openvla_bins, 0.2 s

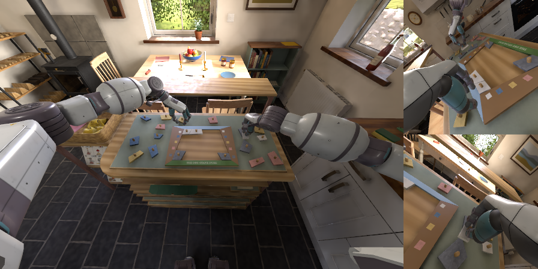R 259 -14 775, 1 62 79, -2 -79 62, 0, tips 22 47 153, 34 70 155, 9 66 154. L -131 -83 845, 5 66 75, -99 -5 12, 27, tips 21 -34 154, 34 -82 154, 9 -82 154. Base. Head 0 49. Camera 662, 0 -66 -75

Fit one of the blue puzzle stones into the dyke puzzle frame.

112 124 133 127 101 96 0 128 128 128 128 128 128 128 128 128 101 121 135 130 120 119 58 128 128 128 128 128 128 128 128 128 128 128 128 128 128
